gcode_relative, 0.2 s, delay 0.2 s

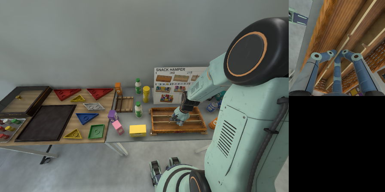R 301 -73 843, -5 1 -100, 99 -11 -5, 0, tips 0 -9 146, 6 5 145, -5 5 145. Base. Camera 49 200 1490, 62 -9 -78, -14 -99 0

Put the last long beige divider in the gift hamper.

G91 G1 X0.0 Y0.0 Z0.0 A0.0 B0.0 C0.0 S4.5
M100 (thumb) 0.0 -8.4 2.2
M100 (index) 8.3 4.3 3.2
M100 (middle) -8.2 5.3 3.2
